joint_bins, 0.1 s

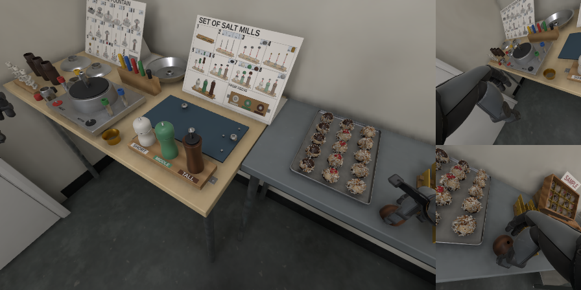R joints 78 131 -108 135 -135 53 -79, 345 -456 891, 8 5 -99, 54 -84 0, 60, tips 17 8 124, 27 85 125, 6 85 125, -13 40 67. L joints 86 130 -80 119 -92 63 -140, 439 444 1106, 0 1 -100, -88 -47 -1, 60, tips 16 -8 124, 27 -85 125, 6 -85 125, -13 -40 66. Torso joints 640. Base. Head 0 49. Camera 128 0 1392, 66 0 -75, 0 -100 0

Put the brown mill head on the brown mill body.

128 127 127 127 127 128 129 160 128 128 128 128 128 128 128 128 128 128 128 128 128 128 128 128 128 128 128 160 128 128 128 128 128 128 128 128 128 128 128 128 128 128 128 128 128 128
